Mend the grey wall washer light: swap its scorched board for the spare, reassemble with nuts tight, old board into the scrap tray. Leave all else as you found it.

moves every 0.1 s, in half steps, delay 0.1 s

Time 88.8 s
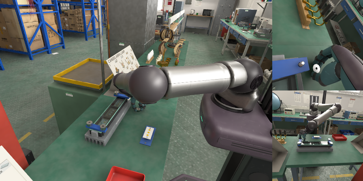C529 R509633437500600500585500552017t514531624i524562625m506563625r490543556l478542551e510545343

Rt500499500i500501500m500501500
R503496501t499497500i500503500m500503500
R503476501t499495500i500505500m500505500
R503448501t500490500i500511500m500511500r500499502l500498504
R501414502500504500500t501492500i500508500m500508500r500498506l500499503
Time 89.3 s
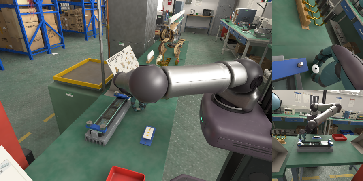C529 R509631437500600500585500552025t514526624i524566625m506567625r490543556l478542551e510544343

R501394502500510500500t501496500r500499504l501498506
R497396504500538500500l501499503
R494414506500568500500r500500502l500500502
R491444509500592500500l500500502
R490470510500606500500r500500502
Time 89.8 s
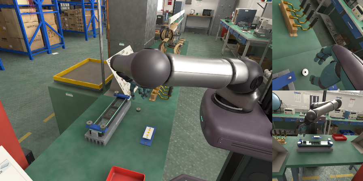C529 R508611438500600500596500529038t515521624i524573625m506574625r490541562l478540556e511535345

R489486509500612500500r500500502
R489492509498614501500r500500502l501500502
R489496509498614501500r500500502e489484616
R491496509498614501500e503450622
R490496508498612501500r500499501e519420625
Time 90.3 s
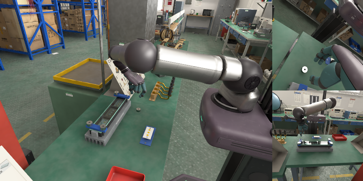C529 R505608439500600501587501450038t515521624i524573625m506574625r490541565l479539559e506534367

R489494509498612501500r500499501e529416614
R488492507498614501500e531430597
R488494507498614501500e532442578
R488494507498614501500e528452555
R487494505499612503500
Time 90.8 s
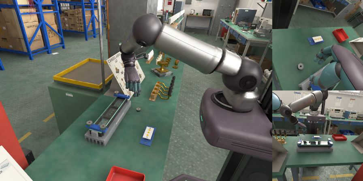C529 R502608441500600501521500402038t515521624i524573625m506574625r490540566l479539559e511519389

R487494505499612503500
R488494507501612502500
R486494508500614500500
R484494509500614500500
R480494509500612500500
